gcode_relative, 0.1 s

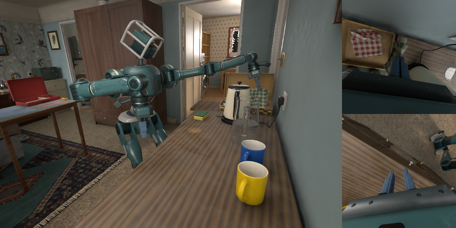R 527 -321 108, 1 0 -100, -94 35 -1, 25. L 613 517 177, 34 5 -94, 42 -90 11, 2. Base. Camera 1111 -658 413, -73 61 -32, 65 76 -4

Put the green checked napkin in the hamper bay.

T2 G91 G1 X-0.3 Y1.5 Z-10.7 A0.0 B0.0 C0.0 S0.4
